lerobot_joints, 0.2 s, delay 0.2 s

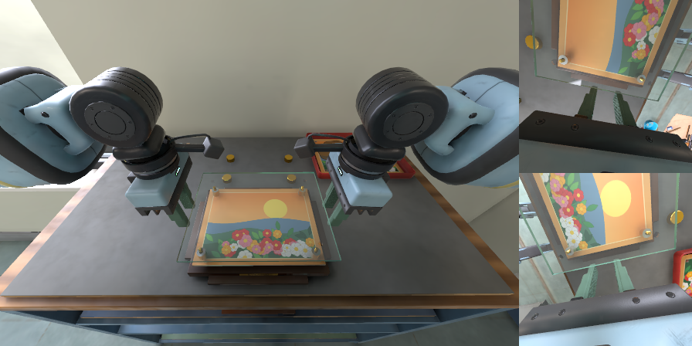R joints 123 40 -76 121 98 -98 -9, 426 -139 93, 1 7 -100, 100 0 1, 30. L joints 124 40 -77 121 99 -98 -9, 425 141 93, 0 -6 -100, -100 0 0, 30. Torso joints 330. Base. Head 0 44. Camera 221 0 394, 72 0 -69, 0 -100 0
{"right_j1.pos": 123.1, "right_j2.pos": 40.4, "right_j3.pos": -76.4, "right_j4.pos": 120.7, "right_j5.pos": 98.0, "right_j6.pos": -97.7, "right_j7.pos": -8.9, "right_grip.pos": 27, "left_j1.pos": 123.8, "left_j2.pos": 40.5, "left_j3.pos": -77.2, "left_j4.pos": 120.5, "left_j5.pos": 98.7, "left_j6.pos": -97.8, "left_j7.pos": -8.7, "left_grip.pos": 27, "t1.pos": 330.2, "forward.pos": 0.0, "left.pos": 0.0, "turn_left.pos": 0.0, "pan.pos": -0.1, "tilt.pos": 44.0}

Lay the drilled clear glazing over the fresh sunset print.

{"right_j1.pos": 120.5, "right_j2.pos": 40.6, "right_j3.pos": -77.4, "right_j4.pos": 121.5, "right_j5.pos": 95.1, "right_j6.pos": -95.1, "right_j7.pos": -8.8, "right_grip.pos": 27, "left_j1.pos": 121.3, "left_j2.pos": 40.7, "left_j3.pos": -78.1, "left_j4.pos": 121.7, "left_j5.pos": 95.9, "left_j6.pos": -95.3, "left_j7.pos": -8.8, "left_grip.pos": 27, "t1.pos": 330.3, "forward.pos": 0.0, "left.pos": 0.1, "turn_left.pos": 0.0, "pan.pos": -0.2, "tilt.pos": 44.0}
